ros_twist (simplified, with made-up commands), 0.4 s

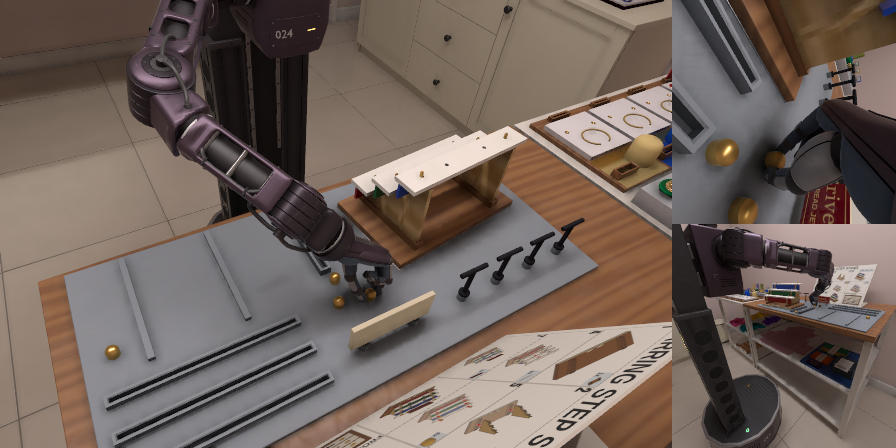R 630 -131 821, 42 -1 -91, 2 100 0, 7, tips 13 27 105, 12 55 107, 6 36 63, -8 34 55, -18 32 50. Base. Camera 938 -425 1399, -57 40 -72, 51 86 8

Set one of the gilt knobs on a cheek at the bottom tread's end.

twist: {linear: {x: -0.001, y: 0.001, z: 0.023}, angular: {x: 0.00, y: 0.00, z: 0.00}}
gripper: {position: 0.000}
thumb: {thumb_x: 0.003, thumb_y: 0.017, thumb_z: -0.004}
index: {index_x: 0.003, index_y: -0.020, index_z: -0.007}
middle: {middle_x: 0.000, middle_y: 0.000, middle_z: -0.003}
ring: {ring_x: 0.000, ring_y: 0.000, ring_z: -0.005}
little: {little_x: -0.001, little_y: 0.003, little_z: -0.005}
cmd_vel: {linear: {x: 0.000, y: 0.000}, angular: {z: 0.000}}
